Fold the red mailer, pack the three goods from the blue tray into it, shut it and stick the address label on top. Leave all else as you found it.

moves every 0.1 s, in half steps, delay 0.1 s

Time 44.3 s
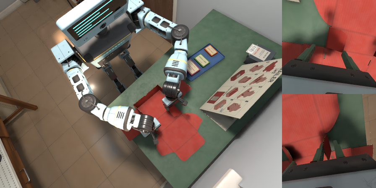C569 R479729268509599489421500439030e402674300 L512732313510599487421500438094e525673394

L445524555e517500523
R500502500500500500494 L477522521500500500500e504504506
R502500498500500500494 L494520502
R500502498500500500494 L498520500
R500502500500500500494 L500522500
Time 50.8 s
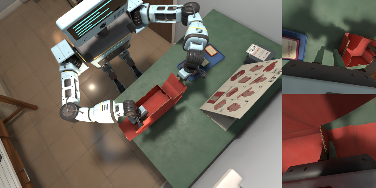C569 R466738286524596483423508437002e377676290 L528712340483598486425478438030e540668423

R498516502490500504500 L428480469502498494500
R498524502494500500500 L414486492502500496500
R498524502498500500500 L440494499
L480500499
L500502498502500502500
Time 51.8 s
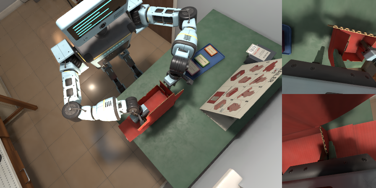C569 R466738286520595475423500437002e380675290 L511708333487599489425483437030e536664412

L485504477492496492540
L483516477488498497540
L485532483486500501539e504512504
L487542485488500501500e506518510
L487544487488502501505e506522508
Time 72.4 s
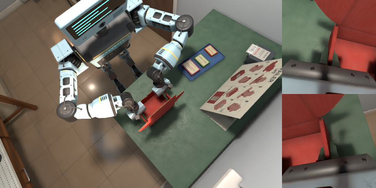C569 R464735286532586460424498435010e375672290 L506734323534585460425499434009e532669404

R502524496498500498490 L504510506504500504519
R502506498500500500500 L502488508
R504502498 L496452510
L487424517e503456514
L483410521e501446518
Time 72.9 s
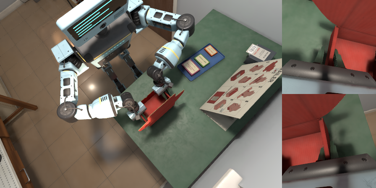C569 R465735286531587461424498435009e375672290 L506730325533586462425500434028e533667406

R500502500 L481406519502504500540e497448514
R502498500 L481412515508524494540e495450514
R502494502500502500500 L480420511515544487540e493450514
R504492504500506500500 L482424507519554485534
R506498506500506500500 L484422501521556485500
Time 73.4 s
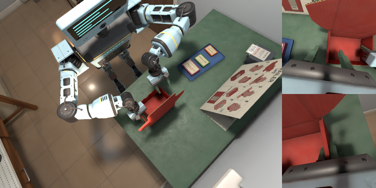C569 R465735286531586460424498436009e375672290 L501705330530587461414506449068e532653410

R506500506500506498500e512492503 L488420493521556485500
R506500506500506498500e512492503 L489422484521558483500
R506500506500504500500e508500502 L493424478519558483500
R504504504502504500500e508504502 L495428474519556485500
R502508502 L502428466519556485500
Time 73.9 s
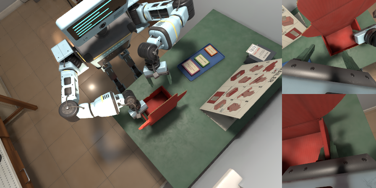C569 R466734288530586458420498440009e379671290 L497685328523590464403524497090e527643409

R500512500 L508434458519556483500
R498514500 L518448447521556483500
R498514498 L525462439519556483500
L535488434519556483500
L541506438517554485500
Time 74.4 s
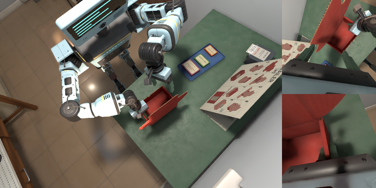C569 R467735288529587459419499441009e379672291 L500667316519594471420532552090e517638398

R500512500 L528512463510532490500
L511506487
L502502498500502498500
hold
hold
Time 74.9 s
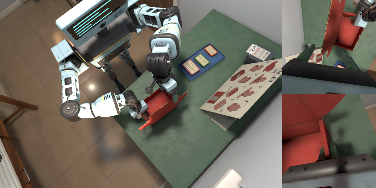C569 R467735288528587460419499441009e379672291 L506667307518595475443531576090e511640390

hold
hold
L502502498
L504502498
L502502498
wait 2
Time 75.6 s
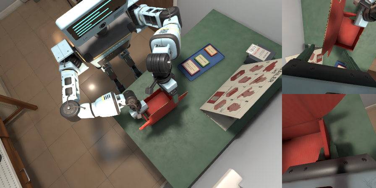C569 R467735288528587460419499441009e379672291 L506668306518595475443531576090e511640390

L500516498e504502504
L502534496500500500480e510510506
L513552483e508520496
L521562473500500500460
L513552481500500500472
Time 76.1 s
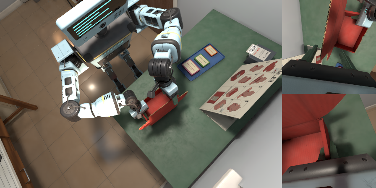C569 R467735288528587460419499441009e379672291 L508676304518595475443531576066e512642390

L502532496
L498516502
hold
hold
L500500500500500500460
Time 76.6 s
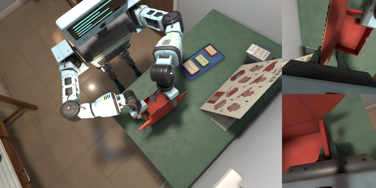C569 R467735288528587460419499441009e379672291 L509682303519595475443531576046e514647389

L502500500500500500460
L502502500500500500468
hold
L502500498
hold
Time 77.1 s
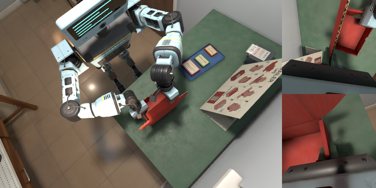C569 R467735288528587460419499441009e379672291 L509683303518595476443530576003e514647389

hold
hold
L508502490485500489500
L513504483471500479500
L515506481467500476500
L515508481467500476500
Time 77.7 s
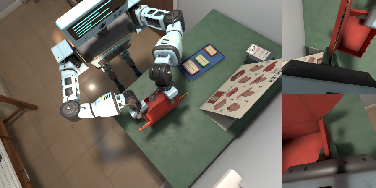C569 R467735288528587460419499441009e380672291 L510683301525591466446542573002e517647392

L515510479467500474500
L515514479467500474500
L517516481469498475500e513504513
L515518481469498475500
L515522481469498475500
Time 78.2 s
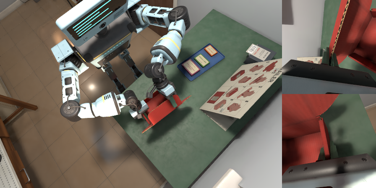C569 R467735288528587460419499441009e380672291 L513685297544568440459574554002e522648398

L515522483473498477500
L510520490485500487500
L506514496
hold
hold
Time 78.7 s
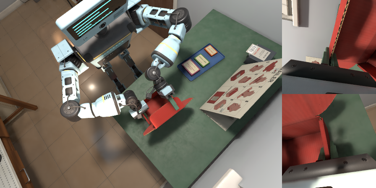C569 R467735288528587460419499441009e380672291 L516687293553546428473589537002e524652398

L498504504527498517500e496502494
L495496512550498536534
L491492516558498541500
L487486521556498539500
L481468525535500524500
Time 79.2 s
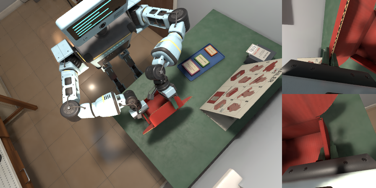C569 R467735288528587460419499441009e380672291 L514685296540574446456567560002e521650395

R498510498496500498519 L477446527
R500502496 L477430531500500500500
R500488496 L482434539500496502500
R494458502 L499452566502478508500
R489428515e486458501 L523474595503460514540e533478557
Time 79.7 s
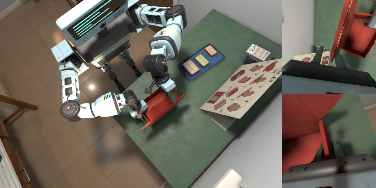C569 R467735288528587459419498441028e379671291 L509673303531586459449551569036e518643396

R487410521e484446503 L541498606503454518540e545492568
R485406519500496500522 L553522606505452520540e549510570
R476424501500476502500 L561540599505450522530e549520572
R465450484500452504500 L561550595505450522500e547528572
R465460474500442504500 L556558591505452520500e543532572
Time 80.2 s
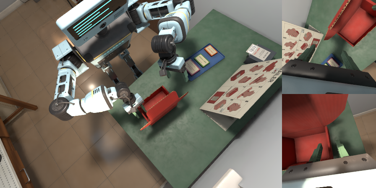C569 R462713292532586461424498435050e372660291 L520672331530592474417539541093e530642414

R473458469500442502500 L556564587505452520500
R480458465500442502500 L558570585505452520500
R482458461500442504500 L556574583505452520500
R488460459500442504500 L550576578505452520500
R492460456500440504500 L548582576505452520500e517540569
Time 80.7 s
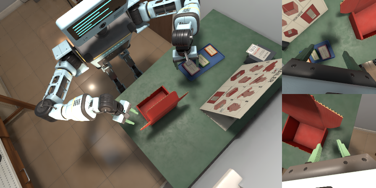C569 R455701283544588483470497405050e354660290 L535690355521597489402521499095e540653434

R500464456500440504500 L545586572505454520500
R508466456500442504500 L541588568505454520500
R518474455500444504500 L535596560505454520500
R526480457500444504500e576494506 L528596551503456518500
R530492465500448502500e585492510 L517562529502472510500
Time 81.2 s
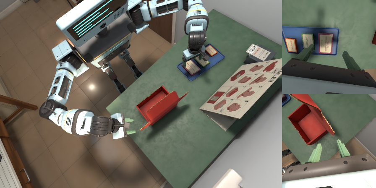C569 R456691271543590510525499403050e362661289 L546714375505600499410504457095e543666451

R533500472500454502500 L506520510
R529504477500462502500 L500500500500498500500
R517506485498480502500
R506502496498494500500
hold
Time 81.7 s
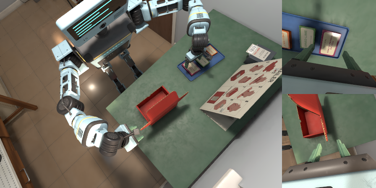C569 R463690264534590526559501420050e384660293 L548722379500600500416500445095e543669454

hold
hold
hold
hold
R498498502
hold
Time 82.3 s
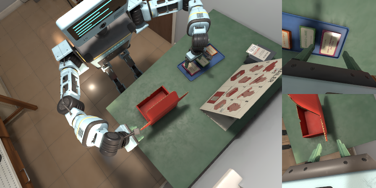C569 R463690264534591525560500420050e384660293 L548722379500600500416500445095e543669454

hold
L500506500500500500495
L498534504
L498562506
L500566504
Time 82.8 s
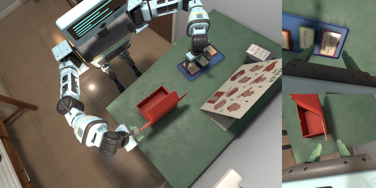C569 R463689265534591525560500420050e384660293 L548725379500600500416500445090e544670455

L502552502e500510502
L500536500
L500526500
L500516500
R500500500 L500504500
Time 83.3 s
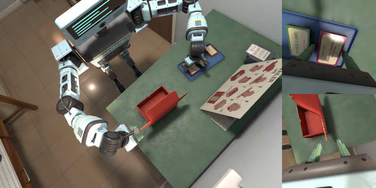C569 R463690265534591525559500420050e383660293 L548738380500600500416500445090e544673455

hold
L500500500500500500495
L500500500
L500500500500500500495
L500500500500500500495
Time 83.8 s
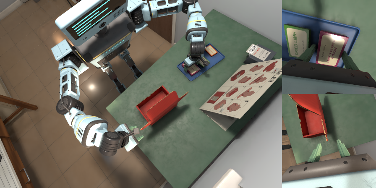C569 R463690265534591525559500420050e383660293 L548738379500600500416500445085e544674455

hold
L500500500500500500495
hold
L500500500500500500495
hold
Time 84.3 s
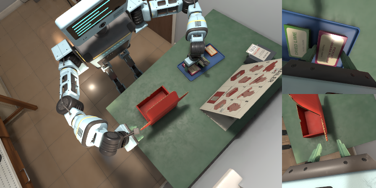C569 R463690265534591525559500420050e383660293 L548738379500600500416500445075e544674455

hold
L500498500
L500486500
L500468500
L500444500
L500430500
L500450500
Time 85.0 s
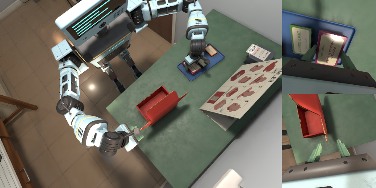C569 R463690265534591525559500420050e383660293 L548732380500600500416500445075e544672455

hold
L500500500
hold
hold
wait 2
L498498500
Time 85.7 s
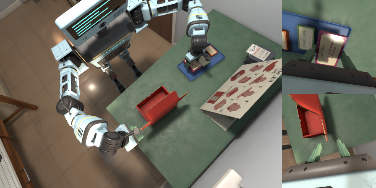C569 R463690265534591525559500420050e383660293 L548726380500600500416500445075e543670455

hold
hold
hold
Re502500500 L485462473500528500500e501480474
L467430443500554500500e499466444
L448438420500564500500e498470420
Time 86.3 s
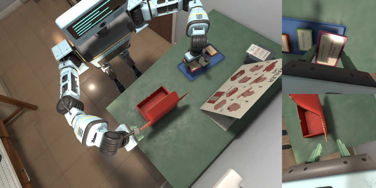C569 R463689265534591525560500420050e383660293 L546723378500600500412500452075e544669453

L436468407500566500500e493480402
L431486403500564500500e487484396
L425494403500566500500e481490401
L421498406498566500500e475496403
L418502410498564500500e467496399
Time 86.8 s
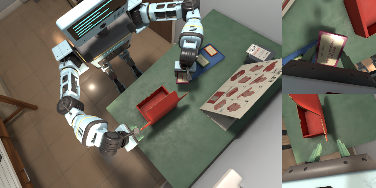C569 R463690265534591525559500420050e384660293 L528713350500600501402500519075e541663427

L418504412498564500500e461500404
L416504412498564500500e453500404
L414504416498564500500e448502406
L412504420498560498500e440504415
L415512428500536498500e438510421
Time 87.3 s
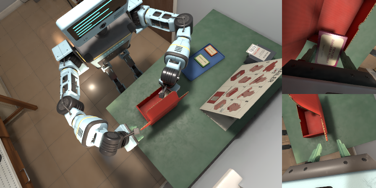C569 R463690265534591525559500420050e384660293 L505715326500600500431499572075e529663401

L421518438e441512433
L440532455498500500500e456516452
L461546472e473522471
L479554483e485524485
L488562491
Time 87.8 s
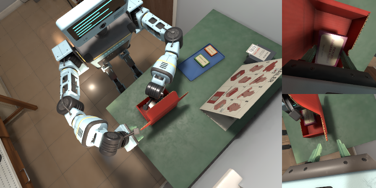C569 R463690265534591525559500420050e383661293 L489722313500600500439500579075e515667384

L494566494
L496562498
L500544500
L500524500500500500510
L500510500500500500508
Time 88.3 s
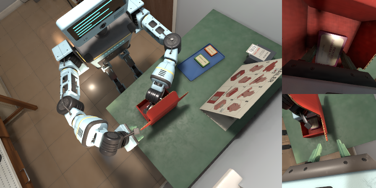C569 R463690265534591525559500420050e383660293 L487738311500600500438500579075e514675382

hold
hold
hold
hold
hold
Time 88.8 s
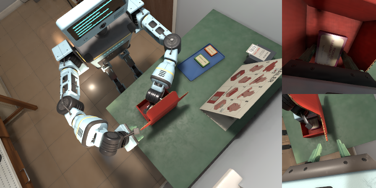C569 R463690265534591525559500420050e383660293 L487739311500600500438500579083e514676382

hold
R483482525 L500488500
R470470545500498500500 L500472500
R487488519 L500450500
R513518483500498500500 L500434500e500458504
R519522479 L502426500
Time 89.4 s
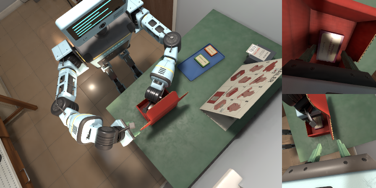C569 R459686270534591525560500420050e377660292 L487733311500600500438500579083e514673382

R508510492 L508426506500498500500
L540436534500480500500
L575448565500460500497
L596466582500452502500e576480587
L600484587502452502500e568486593
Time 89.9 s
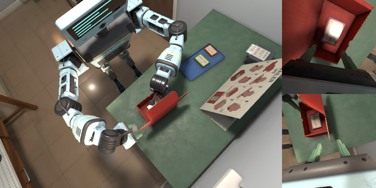C569 R462689267534591526561500420050e381661292 L498714321500600499424501565080e521664390

L598492589502452500500e563490599
L596496592502450500500
L598496591500450500500
L599504593502452502500
L599504593502452500500e529504599
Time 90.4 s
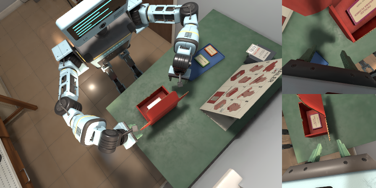C569 R462689267534591526561500420050e381661292 L522712343500600499404501528080e538662418

Re500494502 L594506592502452500500e523504597
L592506592500452500500e515508597
L595510594500450500500
L595516596502450500500
L593520594502452500500
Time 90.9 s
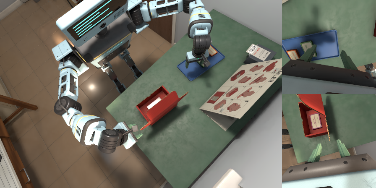C569 R462689267534591526561500420050e380660292 L548714369500600499402500482080e543665445

L586532590500452500500
L576540581500454498500
L546528550500472500500e498508534
L517510515
hold
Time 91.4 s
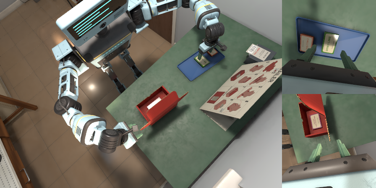C569 R462689267534591525561500420050e380660292 L568722392499600500417499444080e542670463

L498500498502500498500
hold
hold
hold
hold
L496534502
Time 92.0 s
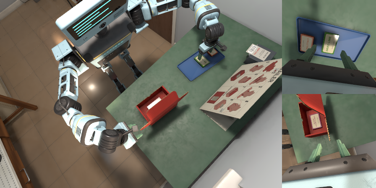C569 R462689267534591526561500420050e380660292 L568722391500600500417500444080e542670463

L492566504
L494568504500498500500
L498550500
L498538500
L500526500
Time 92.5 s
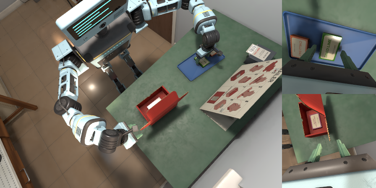C569 R462689267534591526561500420050e380660292 L567736392500600500417500444080e542674463

L500514500
L500504500
hold
L500500500500500500495
hold
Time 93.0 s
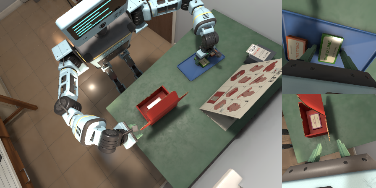C569 R462689267534591526561500420050e380660292 L567738392500600500417500444078e542675463

L500500500500500500495
hold
L500500500500500500495
hold
L500500500500500500495
